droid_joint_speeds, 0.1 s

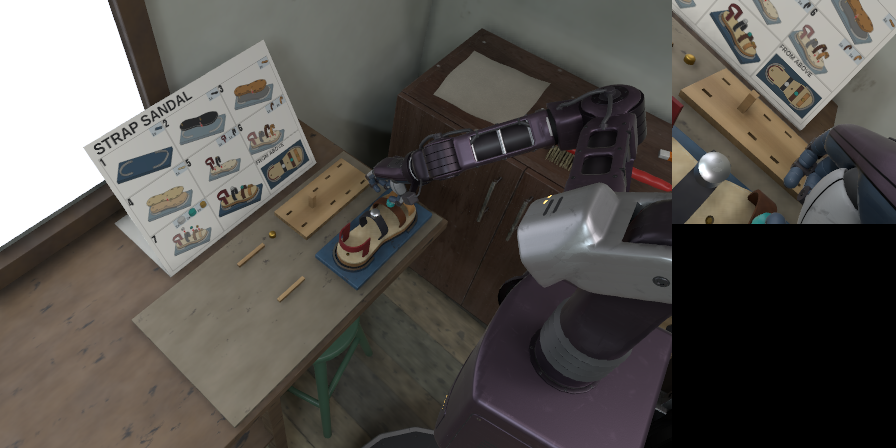R joints 57 88 -86 121 36 -44 67, 407 -359 94, 0 0 -100, 99 -15 0, 13, tips 14 21 90, 14 57 91, 6 37 62, -8 34 56, -18 33 50. Torso joints 733. Base. Camera 137 290 960, 30 -50 -81, -84 -54 3

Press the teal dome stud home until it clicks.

[-0.05, -0.05, -0.03, -0.07, -0.09, 0.06, 0.06, 0.83, 0.000, 0.000, 0.000, 0.000, 0.000, 0.000, 0.000, 0.000, 0.000, 0.000, 0.000, 0.000, 0.000, 0.000, 0.000, -0.001, 0.000, 0.000, 0.00]
